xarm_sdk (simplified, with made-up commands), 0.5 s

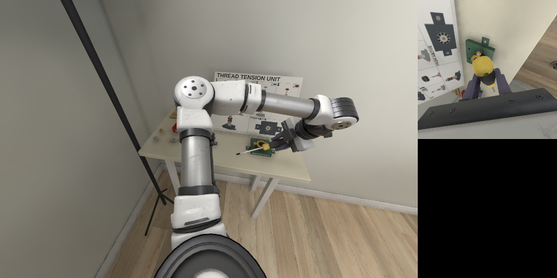R 659 -259 107, 41 26 -87, -86 -21 -47, 33. Base. Head 1 42. Camera 254 2 496, 74 1 -67, 2 -100 0
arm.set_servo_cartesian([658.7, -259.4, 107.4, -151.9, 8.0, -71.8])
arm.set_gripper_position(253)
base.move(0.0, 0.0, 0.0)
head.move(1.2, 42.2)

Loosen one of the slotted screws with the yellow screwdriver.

arm.set_servo_cartesian([681.0, -241.8, 143.8, -147.5, -10.7, -61.4])
arm.set_gripper_position(3)
base.move(0.1, 0.1, 0.0)
